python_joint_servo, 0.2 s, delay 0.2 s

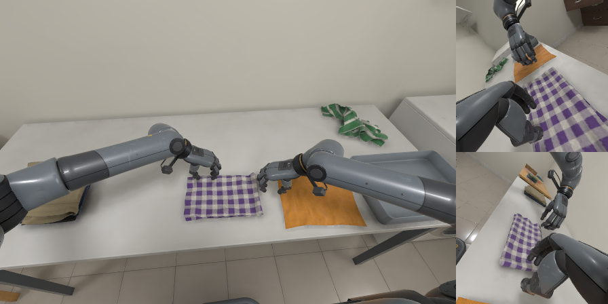R joints 18 75 -43 123 79 -42 -25, 456 -200 902, 1 0 -100, 40 92 1, 36, tips 17 21 124, 26 73 125, 6 73 124, -15 73 121. L joints 57 46 -71 95 91 -48 -37, 541 23 896, 0 1 -100, -4 100 1, 36, tips 17 -20 124, 26 -73 124, 6 -73 125, -15 -74 121. Torso joints 735. Base. Head -7 49. Camera 128 -9 1487, 66 -8 -75, -12 -99 0
right.servo_j([0.313, 1.313, -0.753, 2.155, 1.387, -0.732, -0.443])
right.gripper.move(0.036)
right.move_thumb(0.017, 0.021, 0.124)
right.move_index(0.026, 0.073, 0.125)
right.move_middle(0.006, 0.073, 0.124)
right.move_ring(-0.015, 0.073, 0.121)
left.servo_j([0.996, 0.799, -1.245, 1.666, 1.591, -0.831, -0.643])
left.gripper.move(0.036)
left.move_thumb(0.017, -0.020, 0.124)
left.move_index(0.026, -0.073, 0.124)
left.move_middle(0.006, -0.073, 0.125)
left.move_ring(-0.015, -0.074, 0.121)
torso.move(0.735)
base.move(0.000, 0.000, 0.000)
head.move(-0.119, 0.849)

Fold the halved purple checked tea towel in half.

right.servo_j([0.359, 1.244, -0.786, 2.103, 1.500, -0.798, -0.672])
right.gripper.move(0.037)
right.move_thumb(0.017, 0.020, 0.124)
right.move_ring(-0.015, 0.074, 0.121)
left.servo_j([1.074, 0.566, -1.289, 1.480, 1.550, -0.834, -0.604])
left.gripper.move(0.037)
left.move_thumb(0.016, -0.020, 0.124)
left.move_middle(0.006, -0.074, 0.125)
torso.move(0.736)
